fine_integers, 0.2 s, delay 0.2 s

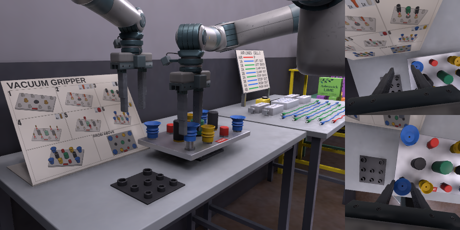R 389 168 126, 0 -1 -100, 0 -100 1, 53. L 568 232 177, 0 0 -100, 1 -100 0, 59. Base. Camera -118 797 340, 66 -72 -21, -74 -68 0
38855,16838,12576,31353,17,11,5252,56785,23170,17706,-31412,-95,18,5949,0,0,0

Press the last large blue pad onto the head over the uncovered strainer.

38870,16866,11972,31365,20,9,4274,56752,23153,17729,-31400,-95,17,5949,-3,4,-1
